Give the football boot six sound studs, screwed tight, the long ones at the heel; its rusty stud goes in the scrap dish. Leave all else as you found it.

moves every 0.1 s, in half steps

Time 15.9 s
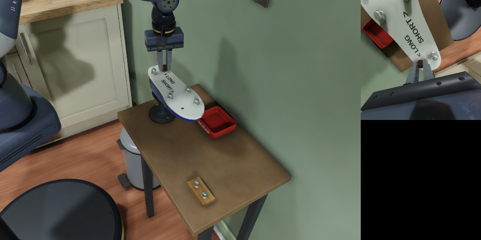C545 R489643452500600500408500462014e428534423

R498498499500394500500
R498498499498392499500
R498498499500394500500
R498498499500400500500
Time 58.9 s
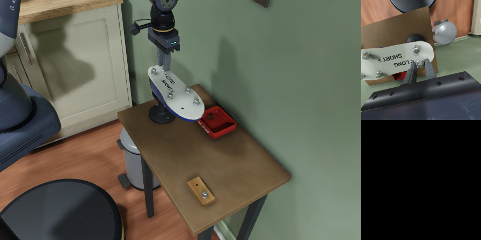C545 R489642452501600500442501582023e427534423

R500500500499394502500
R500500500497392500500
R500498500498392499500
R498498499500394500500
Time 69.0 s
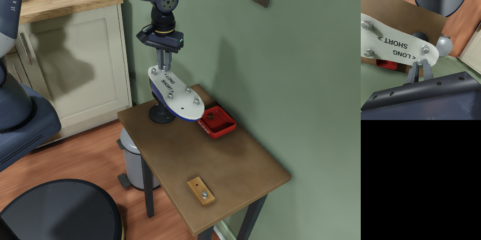C545 R489643452500600499413501550014e428534424

R499500502503608500500
R499500502503608500500
R499500502503608500500
R499500502503606500500
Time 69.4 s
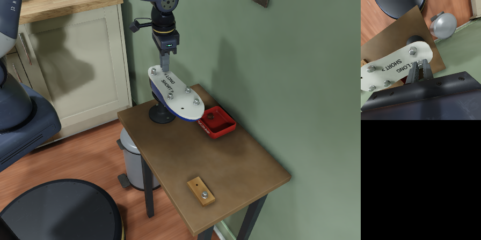C545 R490643452500600499476501597014e428534424

R499500502503606500500
R499500502503606500500
R499500502503606500500
R499500502503608500500
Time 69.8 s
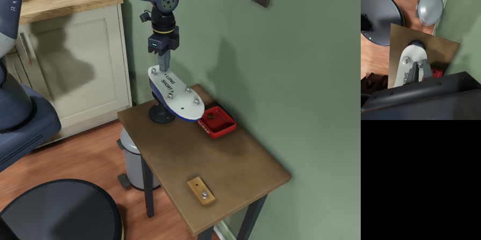C545 R490643452500600499552501585014e428534424

R499500502503608500500
R499500502503610500500
R499500502501608498500
R499500502501608498500
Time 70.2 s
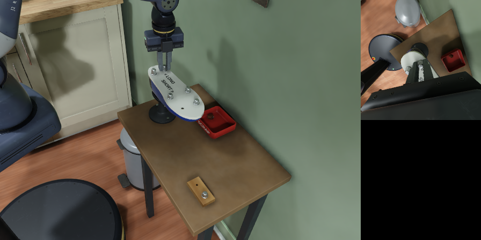C545 R489643452500600499595500530014e428534424

R499500502503608500500
R499500502501606498500
R499500502501590498500
R499500502501548498500
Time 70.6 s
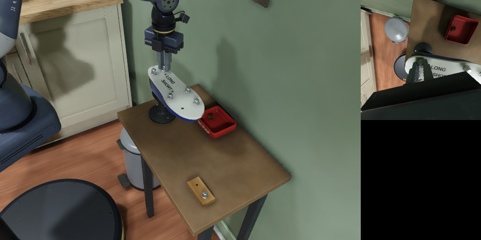C545 R489643452500600499585500448014e428534424

R499500502501514498500
hold
hold
R499500502501500498510
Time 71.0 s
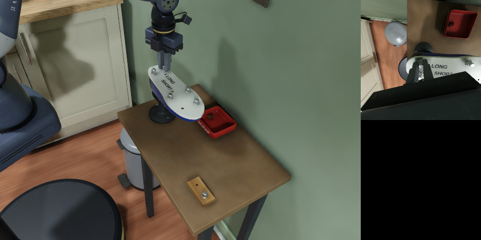C545 R489643452500600499582500442014e428534424

R499500502501500498509
hold
hold
R500500500500484500500
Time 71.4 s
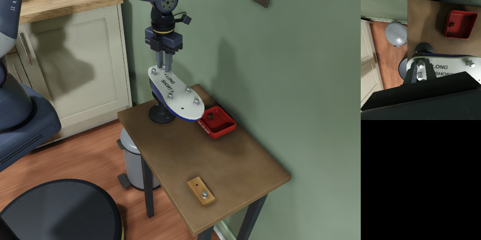C545 R489644452500600500582499443023e428534424

R500500500500442500500
R498498499500406500500
R498498499500394500500
R498498499498394499500
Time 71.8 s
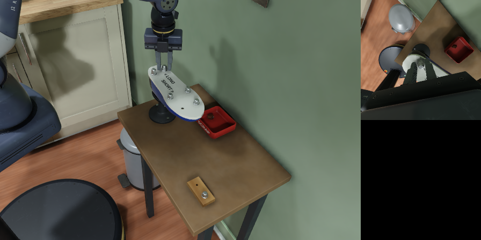C545 R489644452500600500600500508023e428534424

R498500499497394500500
R498498499499396502500
R501498498500394500500
R501498498500394500500
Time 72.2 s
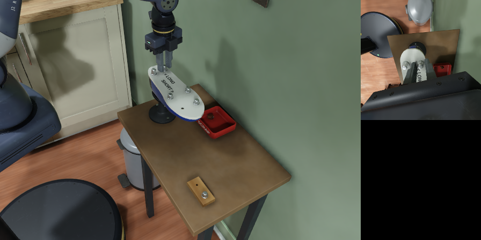C545 R490643452500600500564500577023e428534424

R498500499498392499500
R498500499498394499500
R498498499499394502500
R498498499499392502500
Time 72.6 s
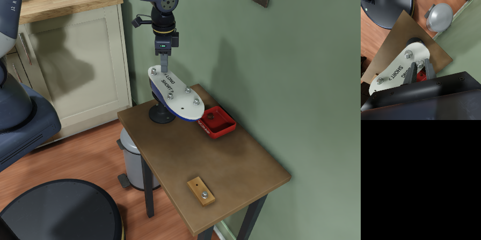C545 R490643452500600500488500599023e428534424

R498500499500394500500
R498498499498394499500
R500498500498394499500
R500498500500392500500
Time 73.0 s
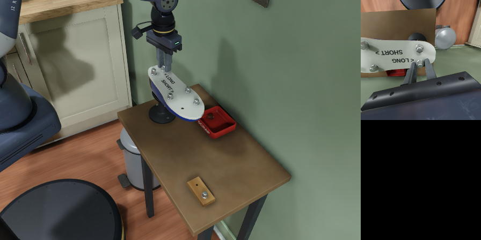C545 R489643452500600500420500560023e428534424

R498500499499392502500
R498500499498394499500
R498498499498392499500
R498498499500394500500
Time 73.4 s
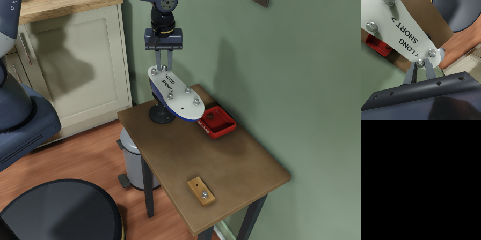C545 R489643452500600500401500484023e428534424

R500498500500396500500
R500498500498396499500
R498498499498392499500
R498500499497392500500
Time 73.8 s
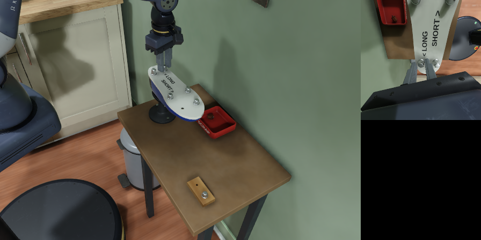C545 R489643452500600500435500424023e428534423

R498500499499394502500
R498498499500410500500
R498498499501452498500
hold
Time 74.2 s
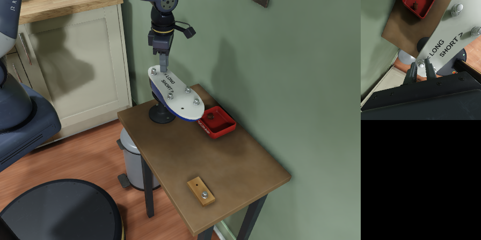C545 R489643452500600500491500400023e428534423

hold
R500500500500500500477
hold
hold
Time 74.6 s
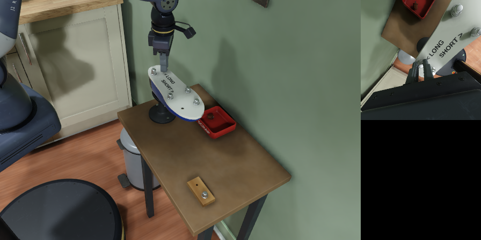C545 R489643452500600500491500400014e428534423

hold
R499498502500504500500
R499498502500538500500
R499498502501578498500
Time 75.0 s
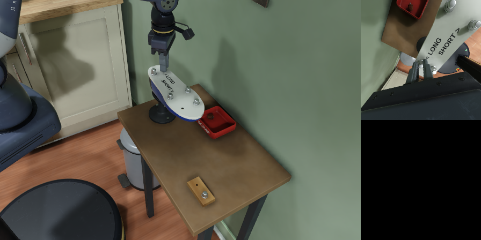C545 R489643452500600499472500404014e428534424

R499498502503600500500
R499498502503606500500
R499498502503610500500
R499498502503608500500
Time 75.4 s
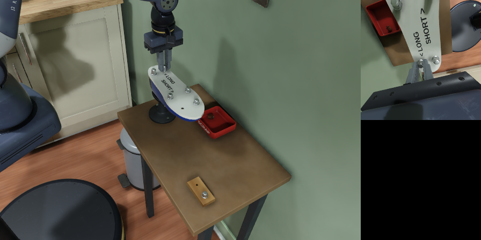C545 R489643452500600499412500453014e428534424

R499498502503610500500
R499498502503608500500
R499498502503608500500
R499498502503608500500
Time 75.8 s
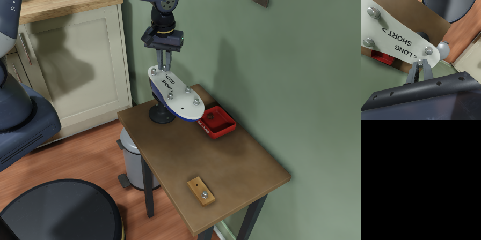C545 R489643452500600499405500531014e428534424

R499500502503608500500
R499500502503608500500
R499500502503608500500
R499500502503606500500
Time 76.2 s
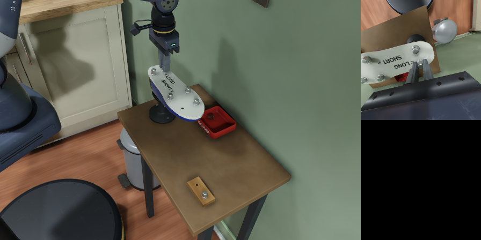C545 R489643452500600499456501590014e428534424

R499500502503608500500
R499500502503608500500
R499500502503606500500
R499500502503610500500
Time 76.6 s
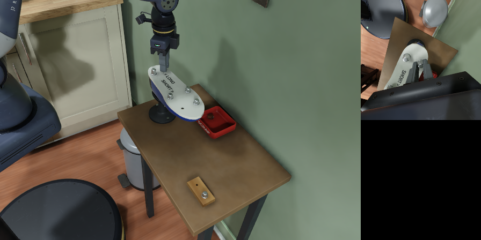C545 R490643452500600499535501594014e428534424

R499500502503606500500
R499500502503608500500
R499500502503608500500
R499500502503608500500
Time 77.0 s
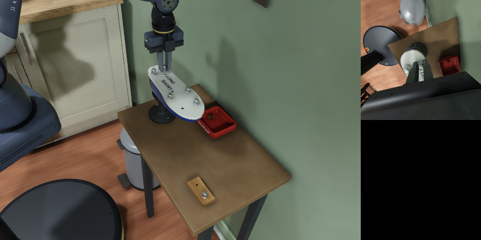C545 R489643452500600499592500540014e428534424

R499500502501606498500
R499500502501608498500
R499500502503608500500
R499500502503606500500
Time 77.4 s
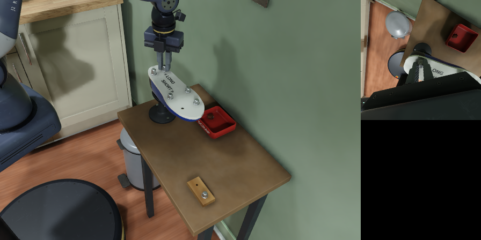C545 R489643452500600499592500462014e428534424

R499500502501572498500
R499500502501530498500
hold
hold
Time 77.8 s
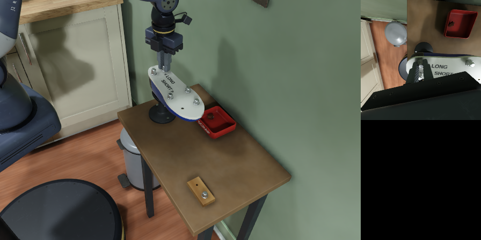C545 R489644452500600499581500442014e428534424

R499500502501500498510
R499500502501500498509
hold
hold
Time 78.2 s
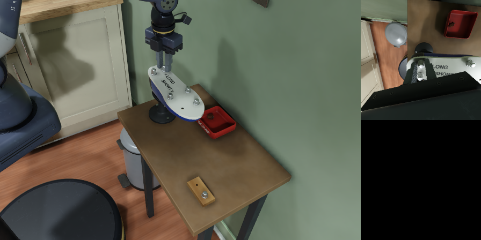C545 R489644452500600500581500442023e428534424

R500498500500498500500
R500498500500464500500
R498500499500420500500
R498500499500400500500
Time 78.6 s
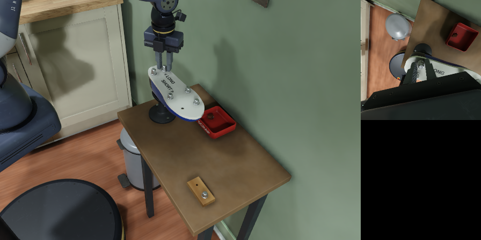C545 R489644452500600500594500467023e428534424

R498498499498394499500
R498498499498392499500
R498498499499392502500
R501498498499394502500
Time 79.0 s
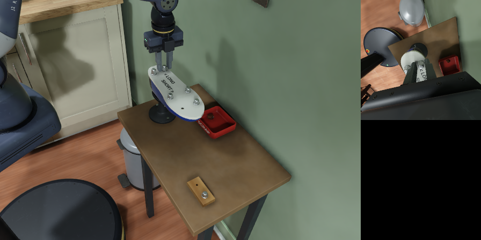C545 R489643452500600500584500554023e428534424

R501500498500396500500
R498500499498394499500
R498498499498394499500
R498498499500392500500
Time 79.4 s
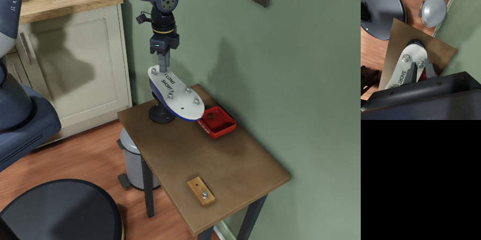C545 R490643452501600500520500598023e428534424

R498498499499394502500
R498500499497392500500
R500500500498396499500
R498498499500392500500
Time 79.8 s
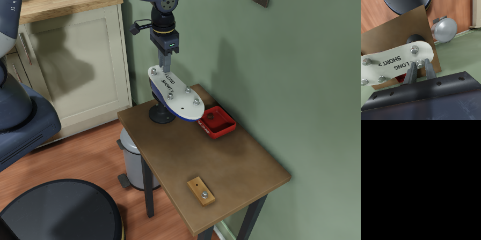C545 R490644452500600500442501582023e428534424

R498498499500392500500
R498498499500394500500
R498498499498396499500
R500498500498392499500
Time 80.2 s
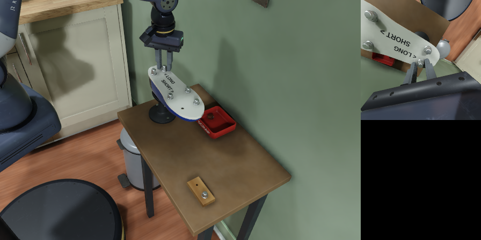C545 R489643452501600500401501515023e428534423

R500500500497392500500
R498500499499394502500
R498498499500394500500
R498498499500394500500
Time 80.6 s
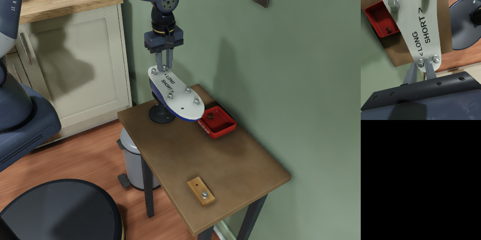C545 R489643452500600500415500447023e428534423

R498498499498394499500
R500500500498394499500
R498500499500394500500
R498498499500430500500
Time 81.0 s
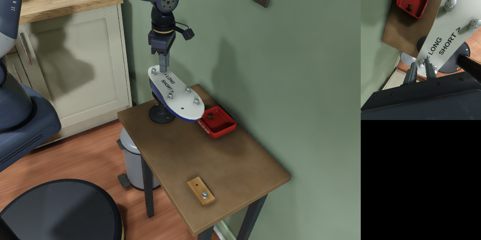C545 R489643452500600500485500401023e428534424

R498498499500474500500
hold
hold
R500498500500500500477
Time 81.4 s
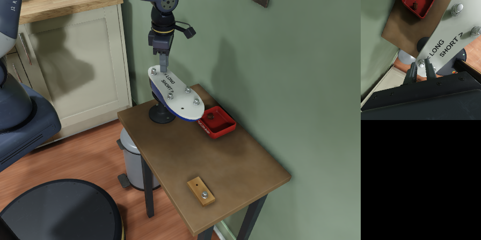C545 R489643452500600500490500400023e428534424

hold
R498500499
hold
R499500502501504498500
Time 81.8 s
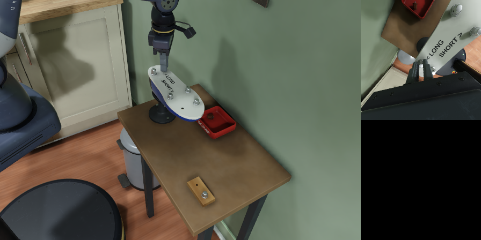C545 R489643452500600500490500400014e428534424

R499500502501536498500
R499500502501574498500
R499500502502596501500
R499500502503600500500
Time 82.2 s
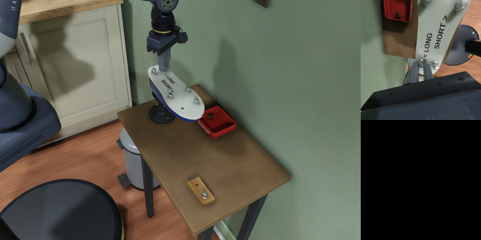C545 R489643452500600499440500420014e428534424

R499500502503604500500
R499500502503604500500
R499500502503602500500
R499500502502600501500
